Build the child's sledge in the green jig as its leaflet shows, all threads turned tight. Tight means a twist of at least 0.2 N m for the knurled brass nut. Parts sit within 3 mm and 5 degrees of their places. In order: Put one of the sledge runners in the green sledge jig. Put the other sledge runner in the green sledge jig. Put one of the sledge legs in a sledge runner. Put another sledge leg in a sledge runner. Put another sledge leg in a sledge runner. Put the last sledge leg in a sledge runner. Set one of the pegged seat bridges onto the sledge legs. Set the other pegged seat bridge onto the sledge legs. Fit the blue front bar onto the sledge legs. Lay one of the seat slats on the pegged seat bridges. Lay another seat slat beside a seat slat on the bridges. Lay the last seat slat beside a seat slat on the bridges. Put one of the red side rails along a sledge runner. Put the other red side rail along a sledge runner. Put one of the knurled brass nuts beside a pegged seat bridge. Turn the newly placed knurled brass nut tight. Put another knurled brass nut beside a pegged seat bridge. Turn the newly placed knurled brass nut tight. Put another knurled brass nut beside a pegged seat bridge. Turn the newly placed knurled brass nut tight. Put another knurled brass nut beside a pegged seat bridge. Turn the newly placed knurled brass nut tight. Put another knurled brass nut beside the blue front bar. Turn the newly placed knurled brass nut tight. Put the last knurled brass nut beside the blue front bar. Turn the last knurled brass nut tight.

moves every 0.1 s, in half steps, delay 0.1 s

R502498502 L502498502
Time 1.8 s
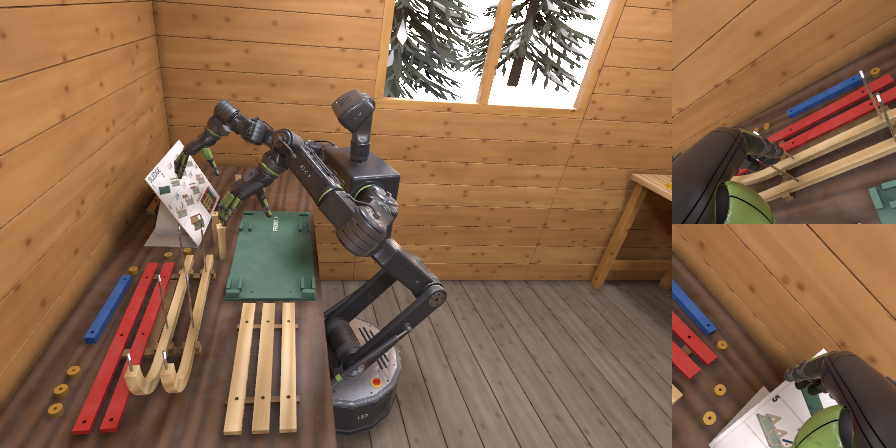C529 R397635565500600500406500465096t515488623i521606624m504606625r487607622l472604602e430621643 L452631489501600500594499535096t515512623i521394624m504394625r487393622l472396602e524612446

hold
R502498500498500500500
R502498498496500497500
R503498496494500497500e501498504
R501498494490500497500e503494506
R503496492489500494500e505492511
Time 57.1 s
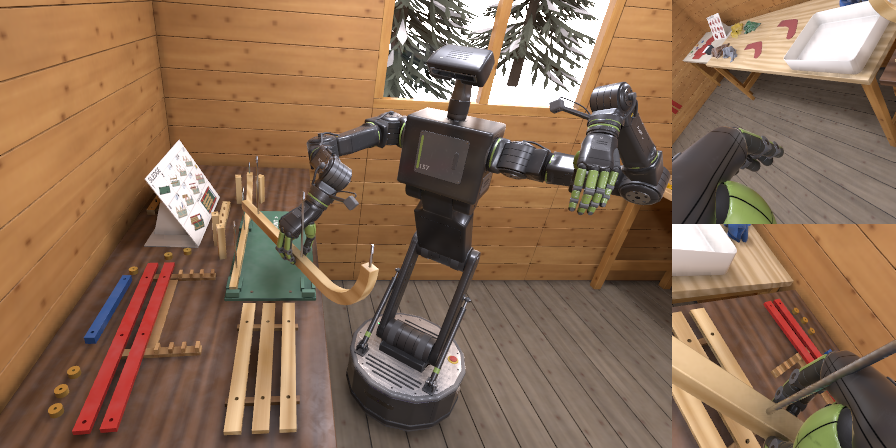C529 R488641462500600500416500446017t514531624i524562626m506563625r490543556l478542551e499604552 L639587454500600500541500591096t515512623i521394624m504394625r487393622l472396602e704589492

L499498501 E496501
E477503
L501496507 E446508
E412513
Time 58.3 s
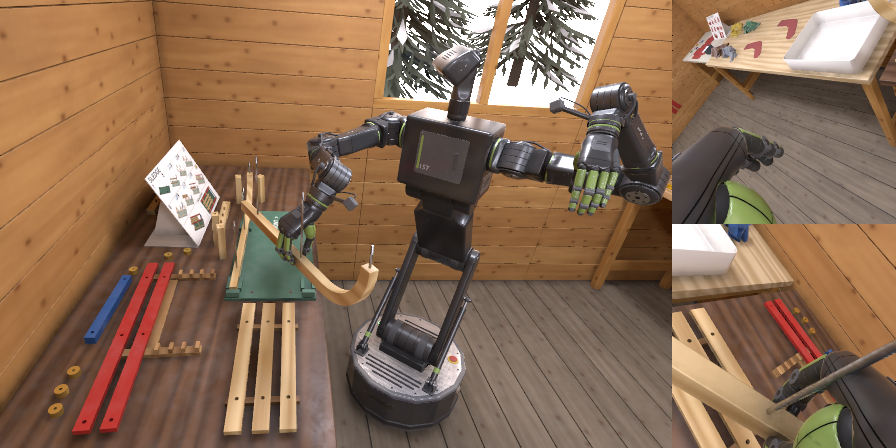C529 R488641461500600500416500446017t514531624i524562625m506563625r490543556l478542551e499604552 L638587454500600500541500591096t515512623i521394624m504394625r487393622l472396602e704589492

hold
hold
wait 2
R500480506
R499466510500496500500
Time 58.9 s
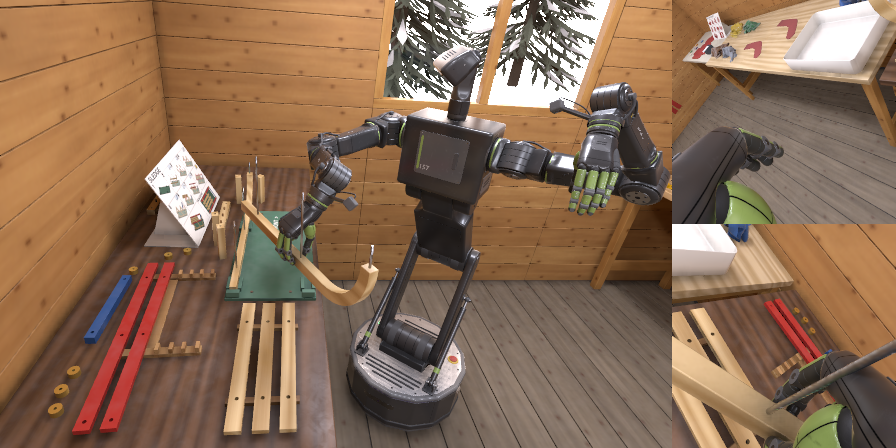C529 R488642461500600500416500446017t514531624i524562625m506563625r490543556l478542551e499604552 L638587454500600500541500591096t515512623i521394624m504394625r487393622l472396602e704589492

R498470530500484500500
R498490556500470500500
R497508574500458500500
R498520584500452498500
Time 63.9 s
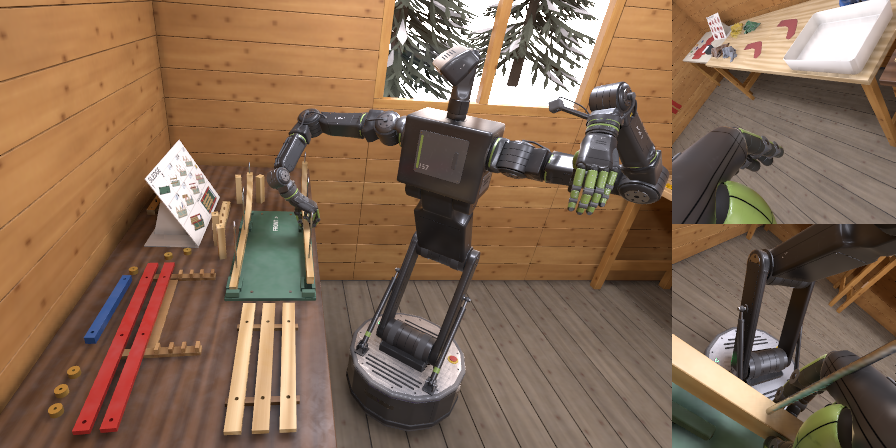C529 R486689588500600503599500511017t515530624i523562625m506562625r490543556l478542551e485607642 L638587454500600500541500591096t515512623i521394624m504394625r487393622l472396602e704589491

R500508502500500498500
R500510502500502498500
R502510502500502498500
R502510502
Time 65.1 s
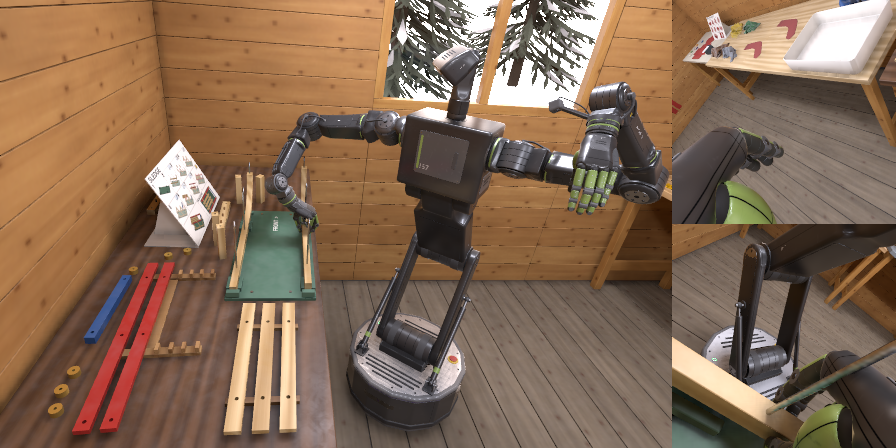C529 R486695588501600503600499507017t514530624i523562625m506562625r490543556l478542551e484610640 L638587454500600500541500591096t515512623i521394624m504394625r487393622l472396602e704589491

R506500502500496500500
R504498502500496500500
hold
hold
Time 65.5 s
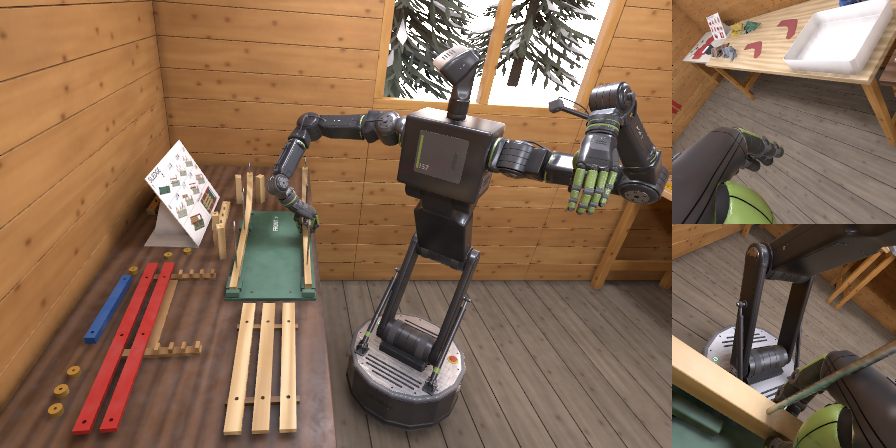C529 R486696588501600503600499508017t514530624i523562625m506562625r490543556l478542551e484611640 L638587454500600500541500591096t515512623i521394624m504394625r487393622l472396602e704589491

hold
R504498498
R504502496498500500500t501521493i499489496
R504504498
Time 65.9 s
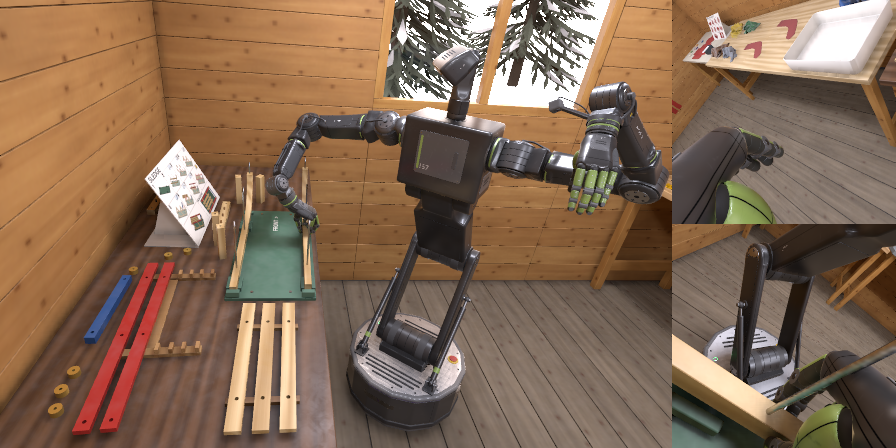C529 R486696587501600503600499508017t514530624i523562625m506562625r490543556l478542551e484611640 L638587454500600500541500591096t515512623i521394624m504394625r487393622l472396602e704589491

R502502500498500500500
R502502500
R500500502498498500500
R500498502
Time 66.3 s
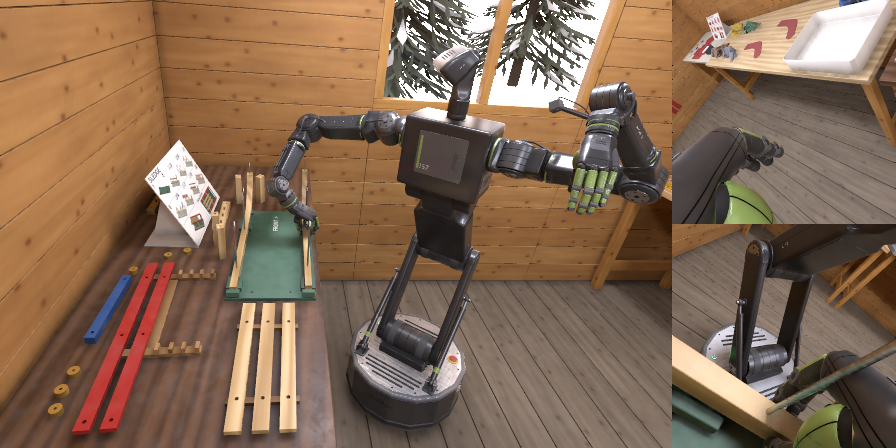C529 R486698587501600502600499508017t514530624i524562625m506562625r490543556l478542551e484612639 L638587454500600500541500591096t515512623i521394624m504394625r487393622l472396602e704589491

hold
R500496500498500500500
R502498500
hold
hold
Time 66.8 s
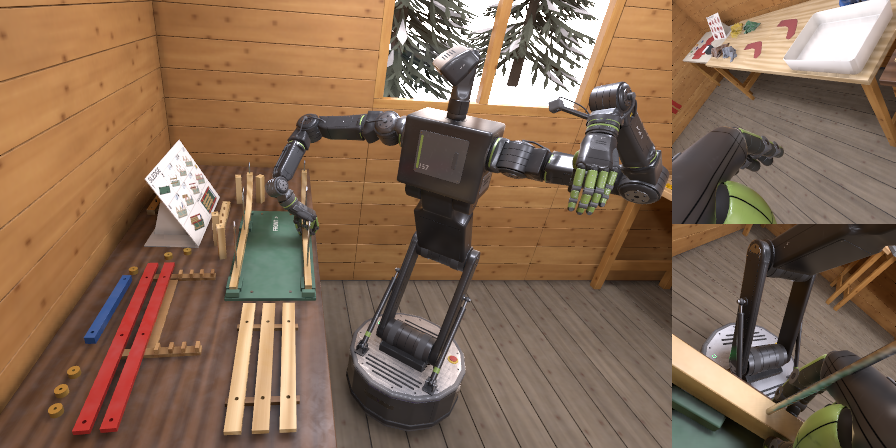C529 R486698587501600501600499509017t514530624i524562625m506562625r490543556l478542551e484612639 L638587454500600500541500591096t515512623i521394624m504394625r487393622l472396602e704589491

hold
R502500498498500500500e498496496
R504506496496500500500e498498496
R504508496e498502494
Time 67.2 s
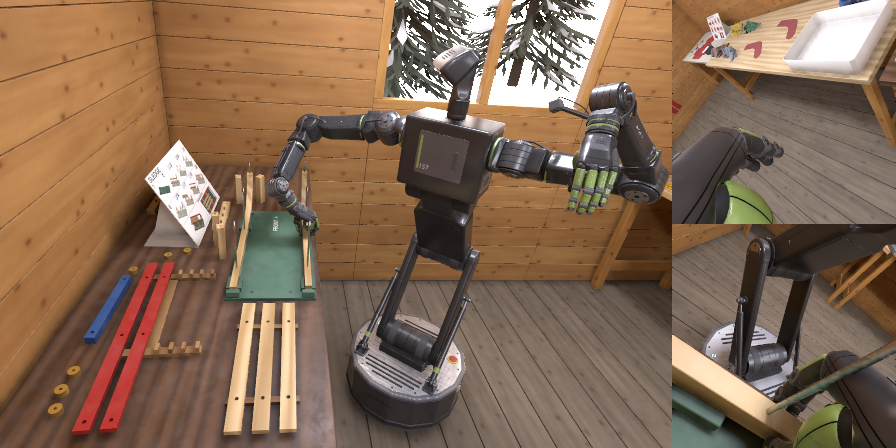C529 R486699587501600500600499509017t514530624i524562625m506562625r490543556l478542551e484612639 L638587454500600500541500591096t515512623i521394624m504394625r487393622l472396602e704589491

R502508500498500500500
R502502500
R502500502t501516495i499492497m500492497
Rt500506499i500497499m500497499
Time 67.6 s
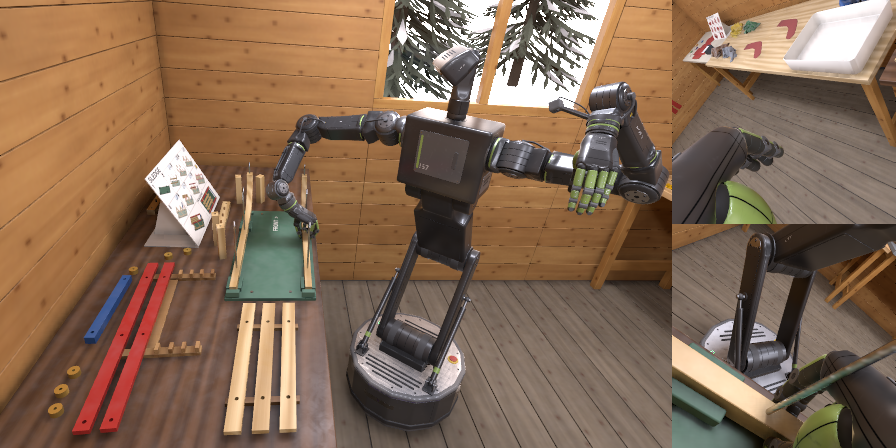C529 R486701586501600499600499509017t514530624i524562625m506562625r490543556l478542551e484612638 L638587454500600500541500591096t515512623i521394624m504394625r487393622l472396602e704589491

Rt500499500i500501500m500501500
Rt500497500i500503500m500503500
Rt500495500i500505500m500505500
Rt500495500i500507500m500506500r500498503l500498504
Rt501497500i500505500r500499503l500499503
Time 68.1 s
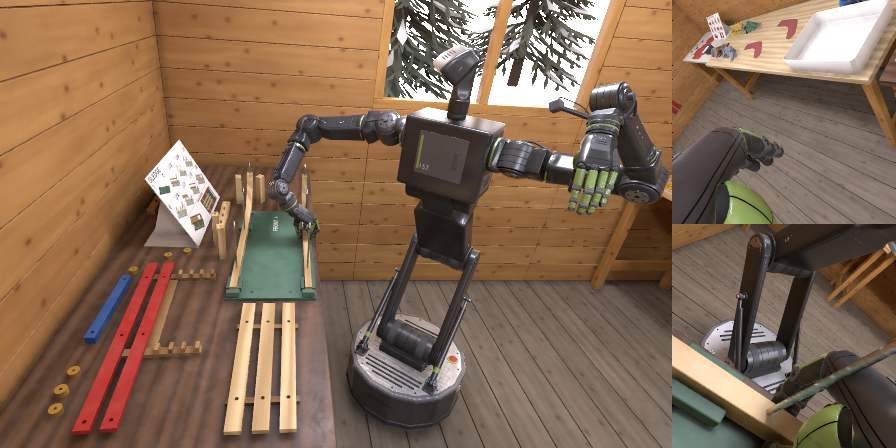C529 R486701586501600499600499509025t514526624i524566625m506566625r490543556l478542551e484612638 L638587454500600500541500591096t515512623i521394624m504394625r487393622l472396602e704589491

Rr500498506l501498506
Rl501499503
Rl500500502
Rt500501500r500500502l500500502
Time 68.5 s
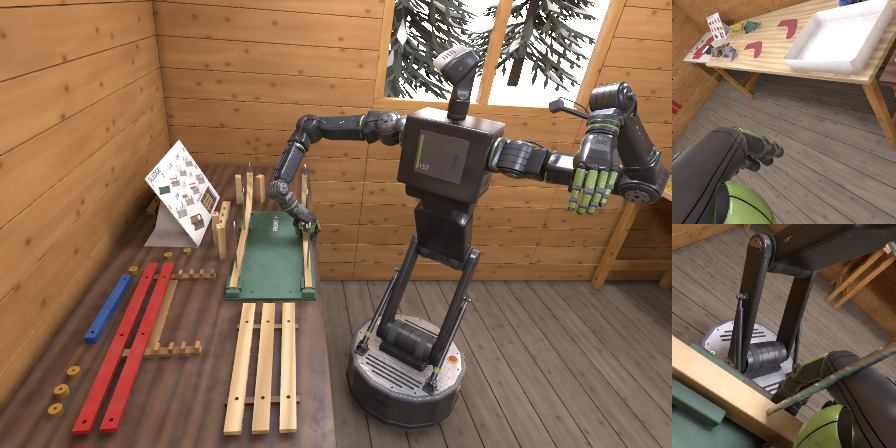C529 R487701586501600499600499509031t515524624i524570625m506570625r490541562l479539556e484612638 L638587454500600500541500591096t515512623i521394624m504394625r487393622l472396602e704589491

Rr500500502l501499502
Rr500500502l501499503
R502496498r500500502
R501486490
R503472480r500499501
R502458478
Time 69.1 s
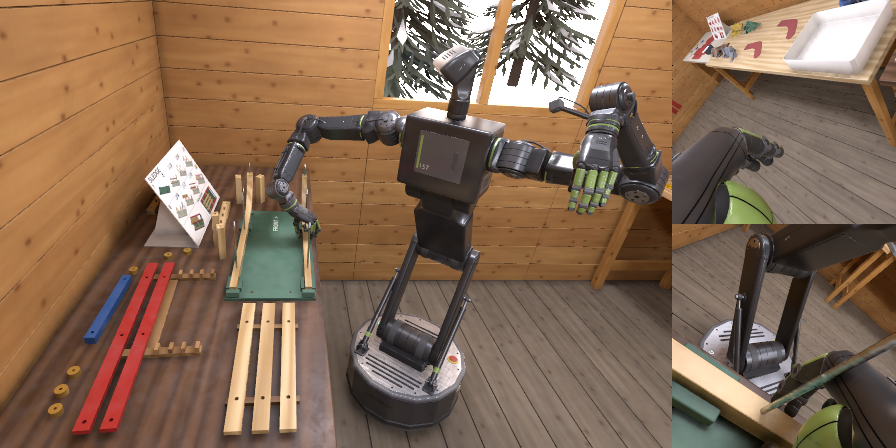C529 R487699585501600499600499509030t515525624i524570625m506570625r490541565l479539559e484612638 L638587454500600500541500591096t515512623i521394624m504394625r487393622l472396602e704589491

R503448480
R503432488
R502414496
R500400500
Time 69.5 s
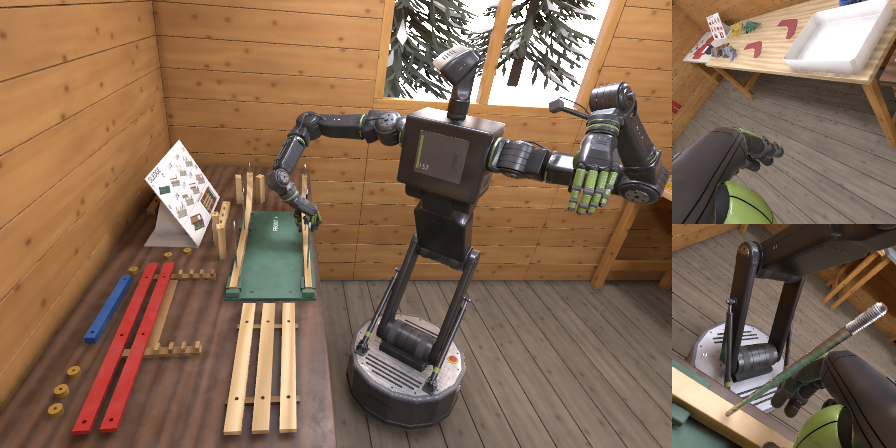C529 R487686581501600499600499509030t515525624i524570625m506570625r490540566l479539559e483609639 L638587454500600500541500591096t515512623i521394624m504394625r487393622l472396602e704589491

R502394502
R502392502
R500390500
R500392500502502500500
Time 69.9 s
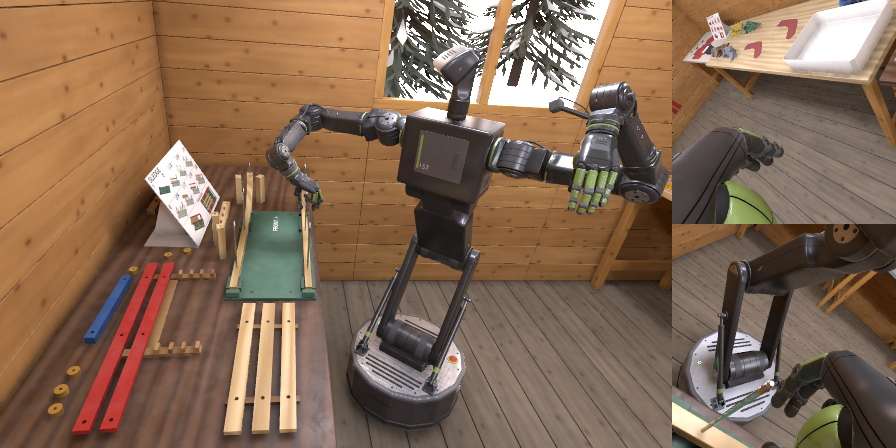C529 R487664581501600499600500509030t515525624i524570625m506570625r490540566l479539559e485602644 L638587454500600500541500591096t515512623i521394624m504394625r487393622l472396602e704589491

R502394500
R500404500
R500416500
R500438500
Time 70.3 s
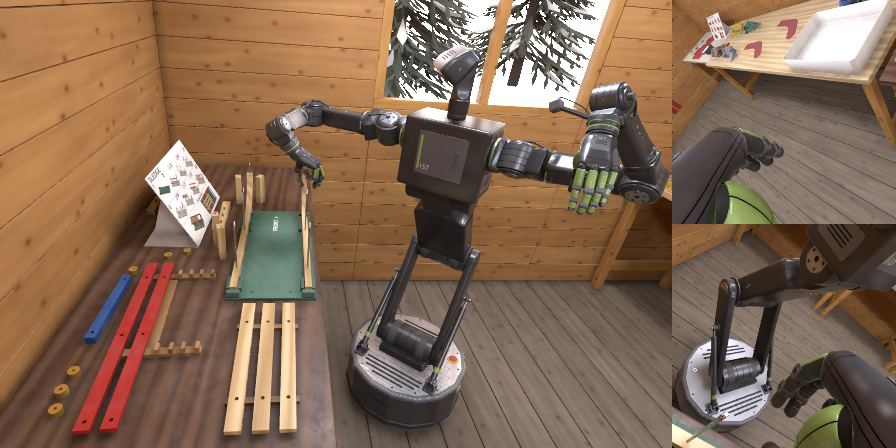C529 R487642581500600500600500509030t515525624i524570625m506570625r490540566l479539559e486599645 L638587454500600500541500591096t515512623i521394624m504394625r487393622l472396602e704589491

R502456500
R500476500
R500492500
hold
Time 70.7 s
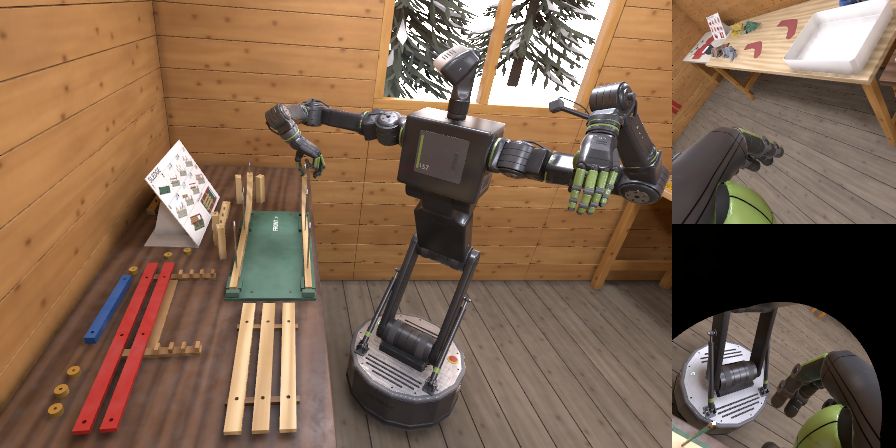C529 R487634581500600500600500509030t515525624i524570625m506570625r490540566l479539559e485599644 L638587454500600500541500591096t515512623i521394624m504394625r487393622l472396602e704589491

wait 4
R502500502
hold
hold
hold
